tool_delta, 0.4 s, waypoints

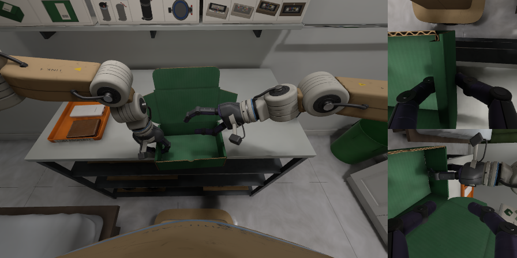R -1 365 275, -86 49 10, -49 -87 5, 45, tips 0 -31 146, 0 30 147. L -127 505 259, 13 99 0, -99 13 -7, 3, tips 0 9 142, 0 -10 143. Base. Head 0 54. Camera 1311, 0 81 58, 100 0 0

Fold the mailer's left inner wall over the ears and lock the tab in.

R488517563500500500501t500500500i500501500 L500502501504475504497t500491497i500517493 B500500500
